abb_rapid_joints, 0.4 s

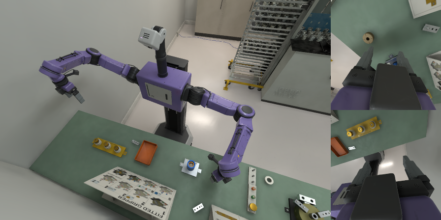R joints 156 56 51 86 0 -145 81, 451 -374 390, 0 0 -100, 0 -100 0, 94. L joints 115 92 71 98 -50 -117 99, 424 527 124, 0 -1 -100, 80 -60 1, 70. Torso joints 747. Base. Camera 685 401 1021, -49 -32 -81, -46 88 -7
T_ROB_R: MoveAbsJ [156.2,55.8,50.7,85.6,-0.4,-145.3,81.5], vmax, fine, tool0;
T_ROB_R: g_MoveTo 94.0;
T_ROB_L: MoveAbsJ [114.6,92.2,70.9,98.4,-50.2,-117.3,98.9], vmax, fine, tool0;
T_ROB_L: g_MoveTo 69.6;
Set_torso [746.7];
Set_base [0.0,0.0,0.0];

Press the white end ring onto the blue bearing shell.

T_ROB_R: MoveAbsJ [156.2,55.8,50.7,85.7,-0.3,-145.3,81.5], vmax, fine, tool0;
T_ROB_L: MoveAbsJ [116.0,94.6,71.0,81.9,-52.9,-118.9,94.5], vmax, fine, tool0;
Set_base [0.1,0.0,0.0];
